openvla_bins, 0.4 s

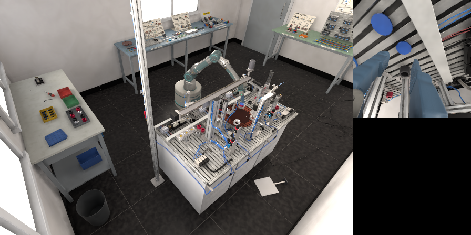R 765 -220 2260, 39 61 69, 14 -78 61, 51. Base. Camera 2240, 0 -73 -68

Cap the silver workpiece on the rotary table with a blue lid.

130 147 147 128 128 128 146 128 128 128
